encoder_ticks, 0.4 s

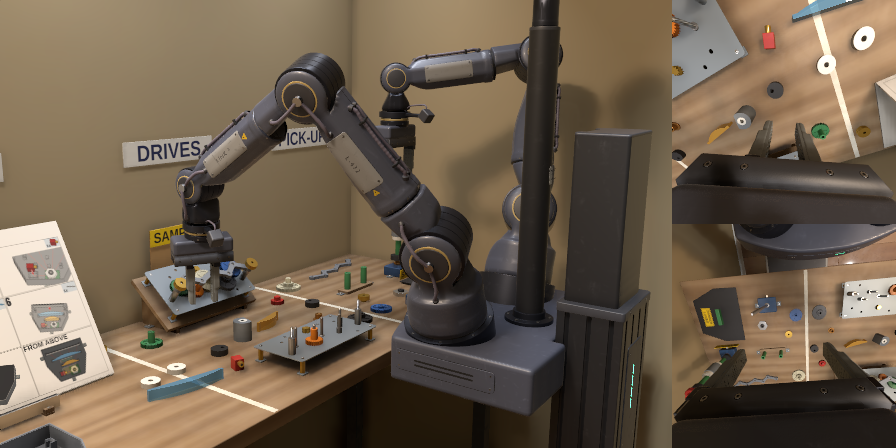R joints -20 7 11 101 -19 82 35, 356 -125 301, 0 0 -100, 0 100 0, 110. L joints 17 28 3 93 -21 51 -35, 492 338 112, 8 -6 -99, 52 85 -1, 32. Torso joints 515. Camera -516 1254 524, 59 -78 -20, -80 -60 0
1825,2132,2174,3201,1835,2986,2447,110,2247,2370,2085,3107,1811,2633,1651,32,515

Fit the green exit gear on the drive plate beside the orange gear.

1825,2132,2174,3201,1835,2987,2447,110,2307,2520,2140,2841,1832,2732,1427,32,515
